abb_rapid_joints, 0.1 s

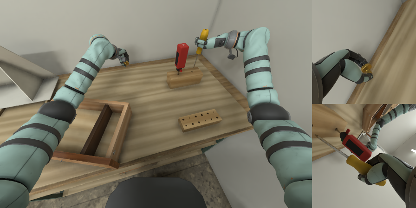R joints 67 35 2 61 126 -89 -116, 710 -197 241, 85 50 -16, -50 86 0, 0, tips 12 34 103, 17 46 105, 4 41 103. L joints 70 31 -22 67 56 -77 37, 741 175 106, 22 -4 -98, -96 19 -22, 21, tips 13 -23 104, 20 -56 105, 5 -56 105. Torso joints 193. Base. Head 0 42. Camera 175 -1 464, 60 0 -80, 0 -100 0
T_ROB_R: MoveAbsJ [66.7,35.4,2.5,60.6,126.3,-88.6,-115.5], vmax, fine, tool0;
T_ROB_R: g_MoveTo 0.0;
T_ROB_R: Set_thumb [11.7,33.5,103.0];
T_ROB_R: Set_index [17.3,46.5,104.7];
T_ROB_R: Set_middle [3.8,41.1,102.8];
T_ROB_L: MoveAbsJ [69.9,31.0,-21.7,66.9,55.7,-77.0,37.4], vmax, fine, tool0;
T_ROB_L: g_MoveTo 21.2;
T_ROB_L: Set_thumb [13.2,-22.6,104.1];
T_ROB_L: Set_index [20.2,-56.3,105.3];
T_ROB_L: Set_middle [5.4,-56.4,104.7];
Set_torso [193.1];
Set_base [0.0,0.0,0.0];
Set_head [-0.1,42.0];

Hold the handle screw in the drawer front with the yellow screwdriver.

T_ROB_R: Set_thumb [14.9,48.6,97.4];
T_ROB_R: Set_index [16.8,35.0,100.5];
T_ROB_R: Set_middle [3.9,40.6,102.5];
T_ROB_L: MoveAbsJ [70.2,30.8,-21.7,66.2,55.7,-76.7,37.1], vmax, fine, tool0;
T_ROB_L: g_MoveTo 6.4;
T_ROB_L: Set_thumb [14.9,-40.0,98.9];
T_ROB_L: Set_index [19.0,-47.5,103.0];
T_ROB_L: Set_middle [4.9,-48.3,101.7];
Set_base [-0.2,0.0,0.0];
